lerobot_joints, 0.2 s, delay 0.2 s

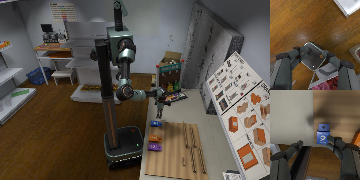R joints -29 47 112 50 -77 123, 275 -375 913, -4 13 -99, -31 -95 -11, 64, tips 0 -41 145, 12 40 146, -12 40 147. L joints -54 10 133 0 -99 -143, 53 292 921, -34 14 -93, 82 52 -22, 39, tips 0 29 146, 12 -28 146, -12 -28 147. Torso joints 892. Base. Camera -141 -1417 1878, 17 82 -55, 97 -23 -3
{"right_j1.pos": -29.1, "right_j2.pos": 47.4, "right_j3.pos": 112.4, "right_j4.pos": 49.5, "right_j5.pos": -77.5, "right_j6.pos": 122.6, "right_grip.pos": 50, "right_thumb_x.pos": 0.0, "right_thumb_y.pos": -41.0, "right_thumb_z.pos": 145.4, "right_index_x.pos": 11.5, "right_index_y.pos": 39.7, "right_index_z.pos": 146.4, "right_middle_x.pos": -11.5, "right_middle_y.pos": 39.8, "right_middle_z.pos": 146.5, "left_j1.pos": -54.4, "left_j2.pos": 9.8, "left_j3.pos": 132.8, "left_j4.pos": 0.0, "left_j5.pos": -98.7, "left_j6.pos": -142.5, "left_grip.pos": 31, "left_thumb_x.pos": 0.0, "left_thumb_y.pos": 28.7, "left_thumb_z.pos": 145.7, "left_index_x.pos": 11.5, "left_index_y.pos": -27.6, "left_index_z.pos": 146.2, "left_middle_x.pos": -11.5, "left_middle_y.pos": -28.2, "left_middle_z.pos": 146.8, "t1.pos": 892.4, "forward.pos": 0.0, "left.pos": 0.0, "turn_left.pos": 0.0}

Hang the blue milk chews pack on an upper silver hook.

{"right_j1.pos": -32.6, "right_j2.pos": 45.3, "right_j3.pos": 111.7, "right_j4.pos": 41.7, "right_j5.pos": -77.7, "right_j6.pos": 126.5, "right_grip.pos": 51, "right_thumb_x.pos": 0.0, "right_thumb_y.pos": -41.1, "right_thumb_z.pos": 145.4, "right_index_x.pos": 11.5, "right_index_y.pos": 39.8, "right_index_z.pos": 146.4, "right_middle_x.pos": -11.5, "right_middle_y.pos": 39.8, "right_middle_z.pos": 146.5, "left_j1.pos": -54.4, "left_j2.pos": 9.8, "left_j3.pos": 132.8, "left_j4.pos": 0.0, "left_j5.pos": -98.7, "left_j6.pos": -142.5, "left_grip.pos": 31, "left_thumb_x.pos": 0.0, "left_thumb_y.pos": 28.7, "left_thumb_z.pos": 145.7, "left_index_x.pos": 11.5, "left_index_y.pos": -28.0, "left_index_z.pos": 146.2, "left_middle_x.pos": -11.5, "left_middle_y.pos": -28.1, "left_middle_z.pos": 146.9, "t1.pos": 892.4, "forward.pos": -0.2, "left.pos": -0.2, "turn_left.pos": 0.0}
